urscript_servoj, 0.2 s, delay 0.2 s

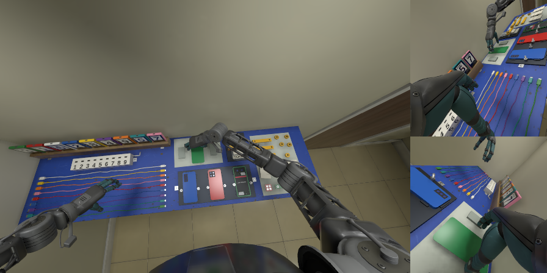R joints 28 22 -55 86 61 -56 -52, 454 4 46, 8 2 -100, 3 100 2, 87, tips 15 -4 124, 23 98 126, 6 98 125, -10 40 66. L joints 30 114 -87 130 -7 4 69, 252 414 155, 0 0 -100, -82 57 0, 96, tips 15 12 123, 21 -106 124, 4 -106 125, -13 -107 122. Torso joints 538. Base. Head -9 69. Camera 215 -8 818, 36 -5 -93, -15 -99 0
servoj([0.4825, 0.3909, -0.9610, 1.5049, 1.0598, -0.9794, -0.9005]) # right
rq_move(23) # right
set_thumb([0.015, -0.004, 0.124]) # right
set_index([0.023, 0.098, 0.126]) # right
set_middle([0.006, 0.098, 0.125]) # right
set_ring([-0.010, 0.040, 0.066]) # right
servoj([0.5191, 1.9833, -1.5181, 2.2732, -0.1160, 0.0620, 1.2102]) # left
rq_move(0) # left
set_thumb([0.015, 0.012, 0.123]) # left
set_index([0.021, -0.106, 0.124]) # left
set_middle([0.004, -0.106, 0.125]) # left
set_ring([-0.013, -0.107, 0.122]) # left
set_torso([0.538])
set_base([0.000, 0.000, 0.0000])
set_head([-0.1509, 1.1990])

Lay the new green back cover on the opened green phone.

servoj([0.4693, 0.3549, -0.9685, 1.4030, 1.0675, -0.9214, -0.9605]) # right
set_middle([0.006, 0.097, 0.125]) # right
set_base([0.000, 0.000, 0.0002])
set_head([-0.1528, 1.1991])
